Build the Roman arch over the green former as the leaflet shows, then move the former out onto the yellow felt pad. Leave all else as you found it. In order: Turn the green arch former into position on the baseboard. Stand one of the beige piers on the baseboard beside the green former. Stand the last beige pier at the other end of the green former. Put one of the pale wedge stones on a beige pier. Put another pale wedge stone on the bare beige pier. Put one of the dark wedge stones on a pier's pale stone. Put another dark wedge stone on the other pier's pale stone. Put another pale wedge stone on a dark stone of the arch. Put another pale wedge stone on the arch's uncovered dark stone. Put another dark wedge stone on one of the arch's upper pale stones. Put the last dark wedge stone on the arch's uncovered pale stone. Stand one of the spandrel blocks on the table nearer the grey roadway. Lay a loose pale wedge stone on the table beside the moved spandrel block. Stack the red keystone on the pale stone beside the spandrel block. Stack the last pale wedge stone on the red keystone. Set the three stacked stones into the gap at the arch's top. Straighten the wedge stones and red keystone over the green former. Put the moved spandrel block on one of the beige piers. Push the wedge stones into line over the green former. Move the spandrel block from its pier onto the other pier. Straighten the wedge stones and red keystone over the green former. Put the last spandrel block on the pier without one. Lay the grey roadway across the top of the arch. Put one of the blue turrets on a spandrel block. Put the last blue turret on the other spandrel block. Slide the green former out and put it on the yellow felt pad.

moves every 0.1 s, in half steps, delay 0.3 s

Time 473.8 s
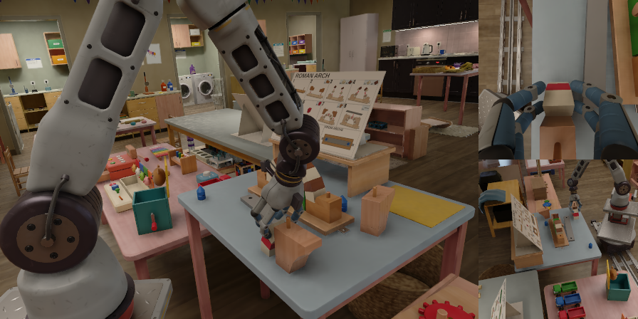C518 R514594418480592535586499551037t518473646i518527646m482529647r482472647e474460379

hold
Rm500467488
hold
hold
Rm500467487
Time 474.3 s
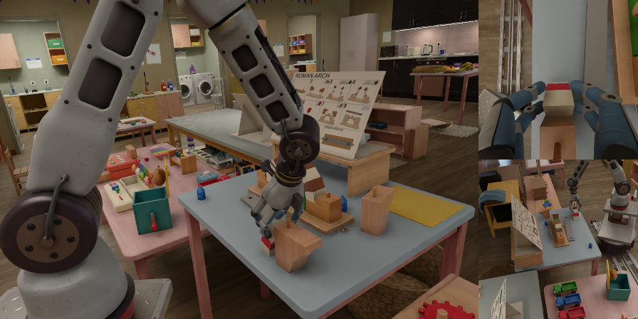C518 R514594418480592535586499551037t518473646i518527646m482529647r482472647e474460379

Rr500533487
Rm500466487
hold
hold
hold
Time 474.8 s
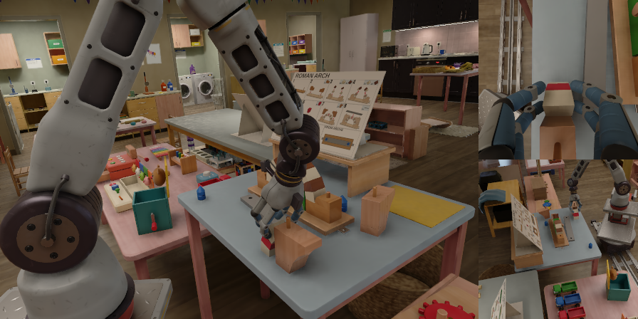C518 R514594418480592535586499551037t518473646i518527646m482529647r482472647e474460379

Rm500465486
hold
Rr500534486
hold
hold
